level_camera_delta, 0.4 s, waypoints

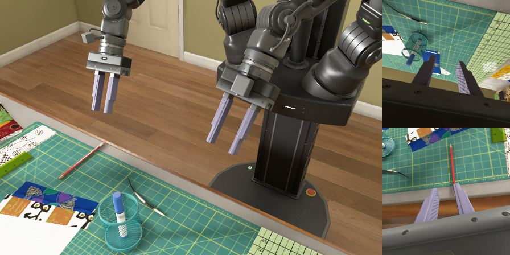R -240 560 794, -18 83 -54, -90 8 42, 30. L 67 473 548, -39 79 -47, 81 5 -59, 42. Camera 683, 0 62 78, 100 0 0

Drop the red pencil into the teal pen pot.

R480564472510514505500 L579503510509501495500
